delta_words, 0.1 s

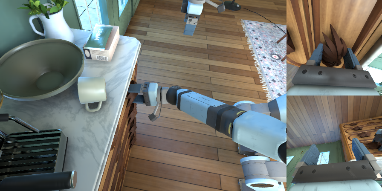R 215 384 674, 0 100 0, -17 0 -98, 94. L -15 557 425, -96 20 17, -20 -98 4, 60. Camera 624, 4 80 60, 100 -4 0

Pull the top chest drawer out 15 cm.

R left 1 down 1 tipaway 0 L right 16 down 10 near 2 tipaway 0 close 10
